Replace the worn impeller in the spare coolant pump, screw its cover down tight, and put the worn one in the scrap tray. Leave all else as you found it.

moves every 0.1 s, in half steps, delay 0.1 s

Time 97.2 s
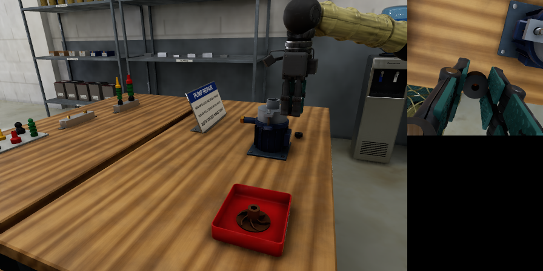C522 R556547427500600500547500588026e665511474

R461476585500482500500e487504500
R464496584502486501500e486510502
R472518562502488501500e489514504
R483530536502492501500e495516506
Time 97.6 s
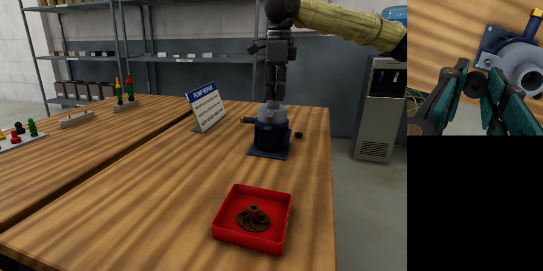C522 R549543444500600499535501594026e662512474

R493528515e498514505
R497518503
R501508498502500501500
R501502498
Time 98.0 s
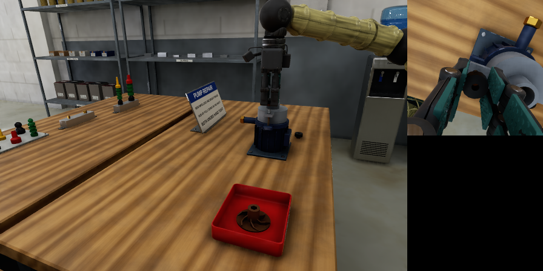C522 R547548448500600500533500594026e661515475

hold
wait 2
R501504498
R500510500
R500514500
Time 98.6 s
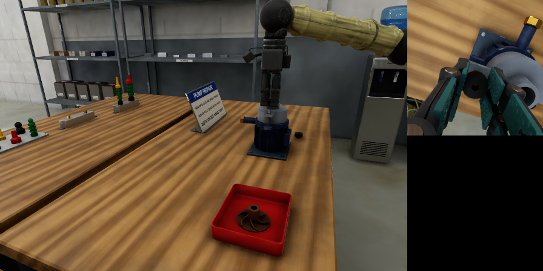C522 R547548448500600500533500594026e662515476

R501516498
R501518498
R498516499
R498508499
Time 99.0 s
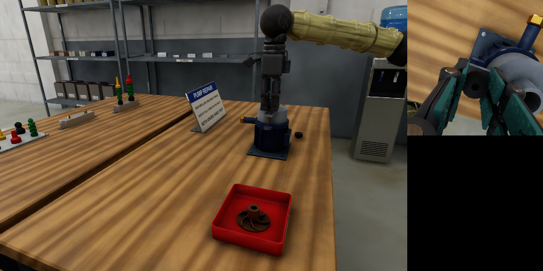C522 R547552448500600500533500594026e662516476

R499502497
hold
hold
R500500500
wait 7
R500500500500524500504
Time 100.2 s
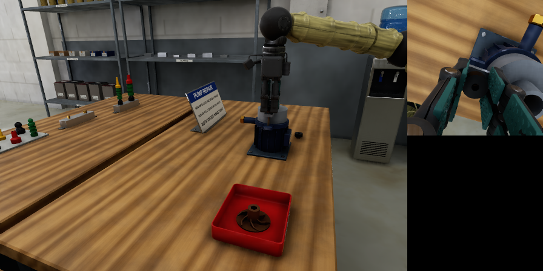C522 R547553448500600500533500594026e662516476

R499502497500552500500
R499502497500576500500e502490496
R499502497500594500500
R500502500500602500500e504486495
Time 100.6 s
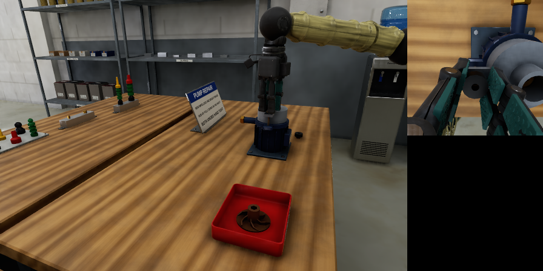C522 R547553448500600500570500571026e663514476

R500502500501602503500
R500502500502600501500
R500502500502602501500e505484494
R500502500501602503500
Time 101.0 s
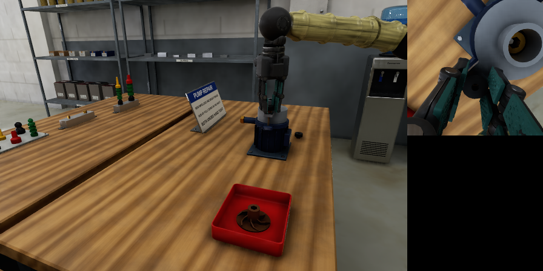C522 R547553448501600500599499511026e663510474

R500502500501602503500e505484494
R500502500502602501500
R500502500502602501500e506480492
R501502498501602503500
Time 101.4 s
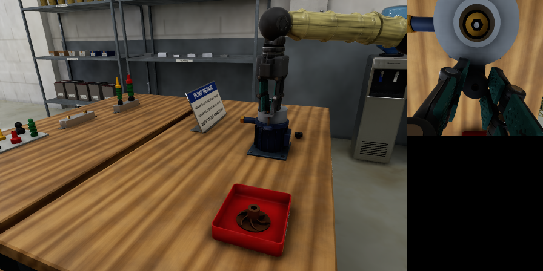C522 R547553448501600500572499431026e664506472

R503502499502602501500e506480492
R503502499502602501500
R503502499502602501500e505478489
R503502499502602501500
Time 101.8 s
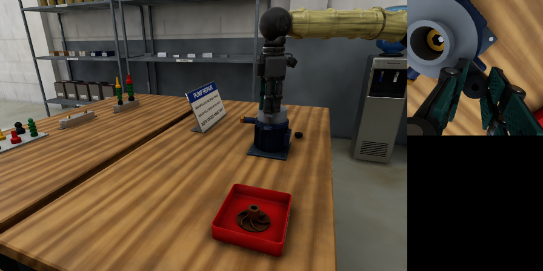C522 R547553448500600500503500400026e665502470

R503502499502602501500e504476486
R503502499502602501500
R503502499500606500500e502472486
R503502499500608500500
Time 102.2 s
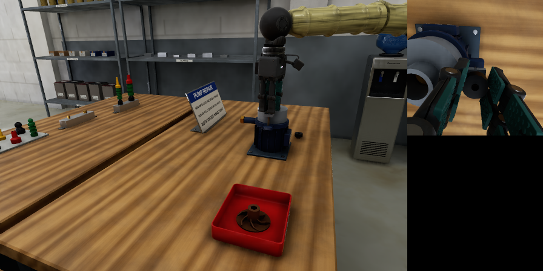C522 R547553448500600500432500427026e666496467

R503502499500606500500e501472483
R503502499500606500500
R503502499502606501500e501468478
R503502499502606501500
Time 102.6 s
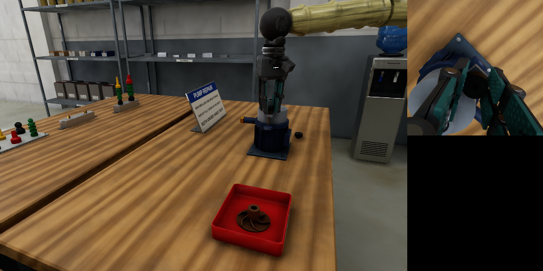C522 R547553448500600500400500500026e666489463

R503502499500606500500e500464476
R503502499500602500500
R502502501500584500500e500470476
R502502501502556501510
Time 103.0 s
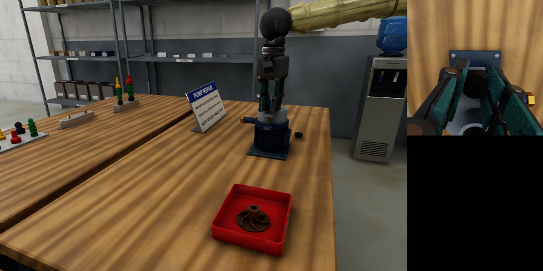C522 R547553448500600500428500570026e666481458

R502502501502506501500
R501500498500458500500e501518516
R499498497501422498500
R500500500501400498500e500538529
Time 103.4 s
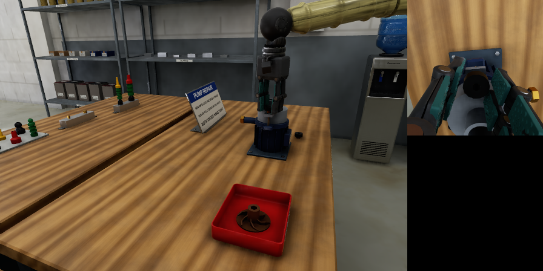C522 R547553448500600500424500565036e667481457

R499498497500394500500
R500500500498394499500e499540526
R498500499499394497500
R498500499501394498500e496536523
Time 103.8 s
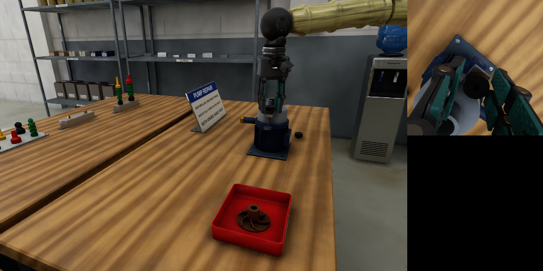C522 R547553448500600500401500489036e667489463

R499500497500394500500
R501500498498394499500e498532519
R501500498501394498500
R501500498501396498500e496528514
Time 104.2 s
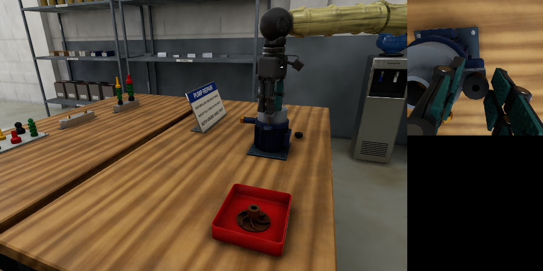C522 R547553448500600500439500421036e666496467

R499498497500398500500
R500500500500398500500e496526514
R498500499501398498500
R499500497501398498500e495524511
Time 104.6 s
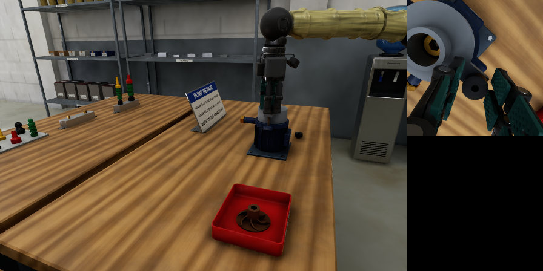C522 R547553448500600500513500401036e666501470

R499498497499400497500
R500500500498400499500e497524512
R500500500500398500500
R501500498500398500500e496522509
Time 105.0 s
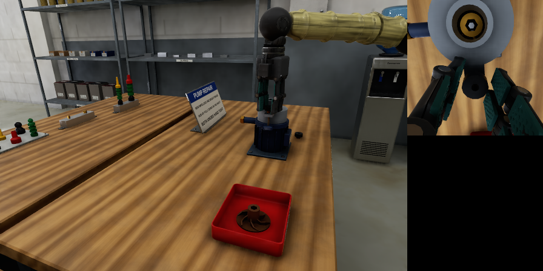C522 R547553448500600500578500438036e664506472

R499498497501398498500
R498500499501400498500e494522508
R501500498500398500500
R501500498500398500500
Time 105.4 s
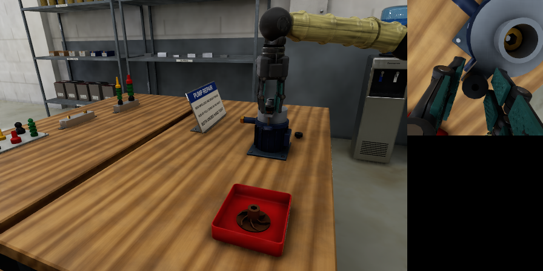C522 R547553448500600500599500511036e663511474

R501498498501398498500e495516506
R499498497501400498500
R498500499498404499500
R500500500498420499500e496516505
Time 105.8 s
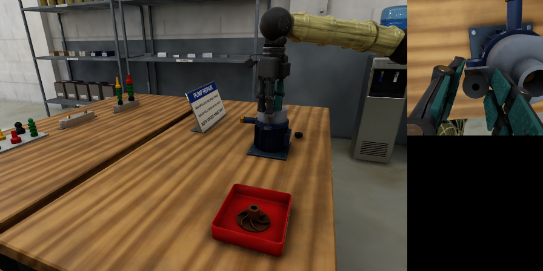C522 R547553448500600500564500577036e663514475

R500498500500450500485
R499500497500500500500
R499500497500546500500
R501500498500580500500e502488496
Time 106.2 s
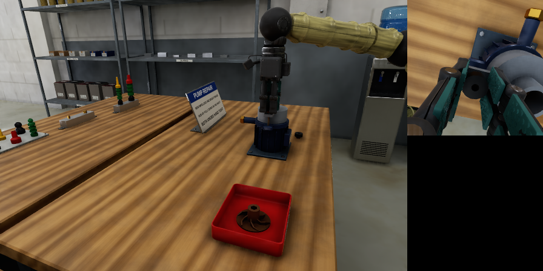C522 R547553448500600500547500588026e662516476

R501500498500596500500
R501500498502602501493e502486495
R501500498502602501504
R501500498500602500500
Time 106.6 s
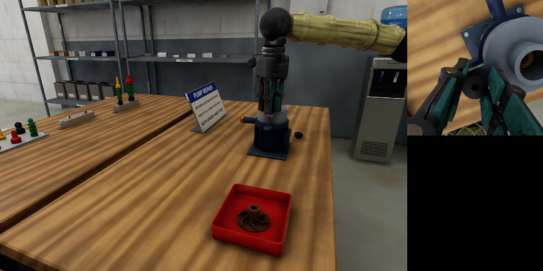C522 R547553448500600500594500535026e663513475

R501500498500602500500e505482494
R501500498501602503500
R501500498501600503500e505484494
R501500498502602501500
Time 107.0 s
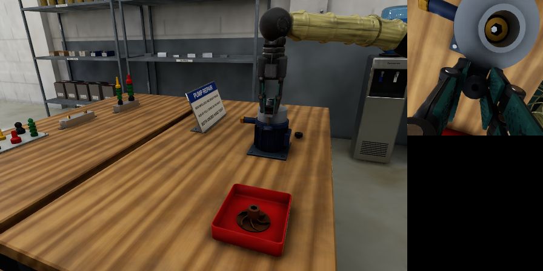C522 R547553448500600500592500460026e664508473

R501500498502604501500e504480491
R501500498502604501500
R501500498502602501500e506480492
R501500498502600501500
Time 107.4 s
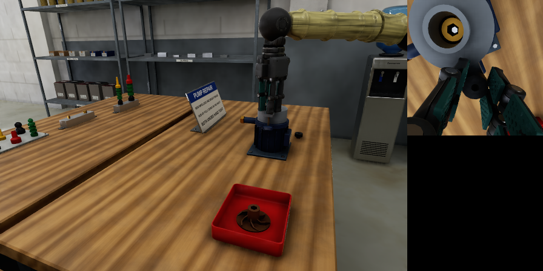C522 R547553448501600500537499407026e665504471

R501500498502602501500e505478489
R501500498502602501500
R501500498502602501500e506476487
R503500499502604501500
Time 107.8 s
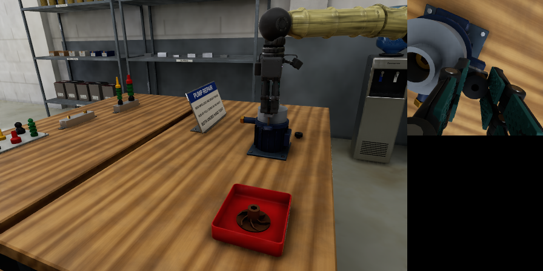C522 R547553448500600499461500408026e665499469

R503500499502604501500e505472485
R503500499502606501500e502474486
R502500501502608501500
R502500501502608501500e503466479
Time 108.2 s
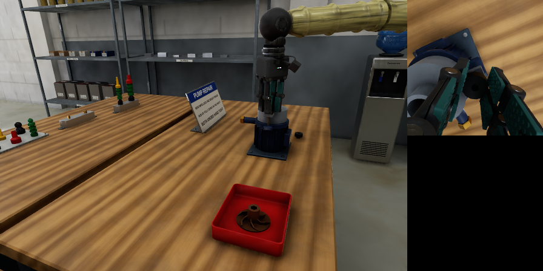C522 R547553448500600500407500464026e666493466

R502500501502606501500
R502500501502606501500e502466477
R502500501502606501500
R502500501502598501500e501464474
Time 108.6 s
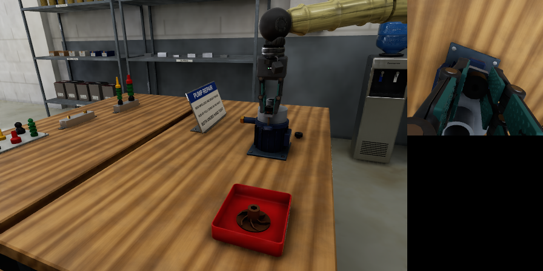C522 R547553448500600500410500543026e666486461

R502498501502582501500
R502498501502556501500e500480485
R502498501502526501500
hold
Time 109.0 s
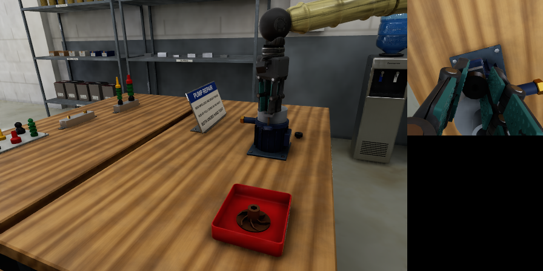C522 R547553447500600499444501583026e666479456

hold
R501498498500500500500
hold
hold
hold
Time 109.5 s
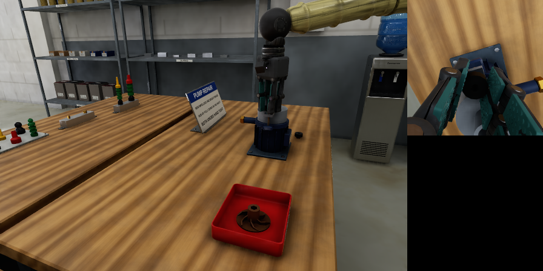C522 R547553447500600499445501584026e666479456

R501498498500500500500
hold
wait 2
R503498499502472501510
R502498501502444501500e503522517
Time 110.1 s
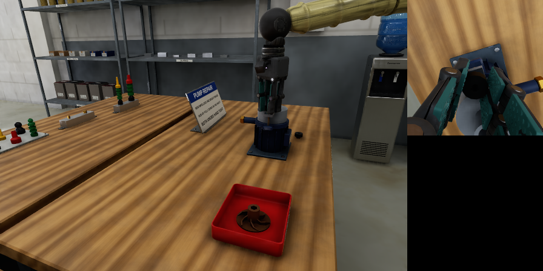C522 R547553447500600499446501584026e666479456

R502498501501420498500
R500502500501402498500e498538528
R497500497500394500500
R501500498498394499500e499538526
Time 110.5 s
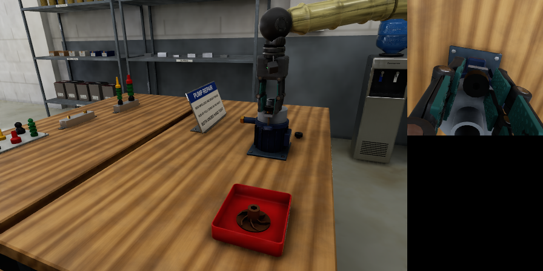C522 R547553448500600500409500541036e666485460

R500500500501394498500
R498500499501394498500e497534521
R499498497500394500500
R501500498498394499500e498534519
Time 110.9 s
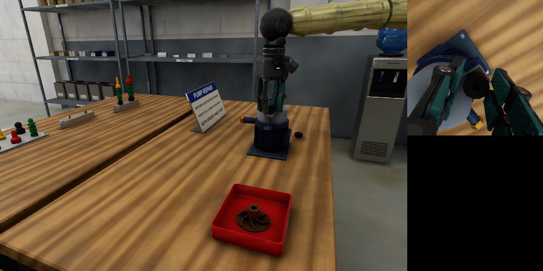C522 R547553448500600500408500462036e666492465

R501500498501396498500
R498502499501398498500e495528515
R498498499500398500500
R500500500498398499500e497526512
